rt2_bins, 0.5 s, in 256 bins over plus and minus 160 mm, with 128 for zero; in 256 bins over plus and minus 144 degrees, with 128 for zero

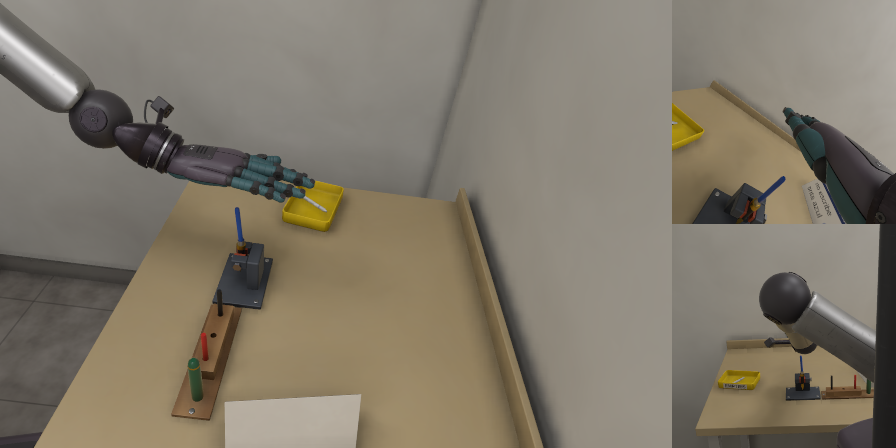R 603 130 155, 46 -12 -88, 85 -23 47, 28, tips 56 104 75, 27 140 101, 4 154 102, -17 142 101, -40 123 85. Camera 566 -447 582, 23 76 -61, 97 -20 12

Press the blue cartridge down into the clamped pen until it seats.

0 131 129 97 128 128 128 180 128 128 128 128 129 127 128 128 128 128 128 128 128 128 128
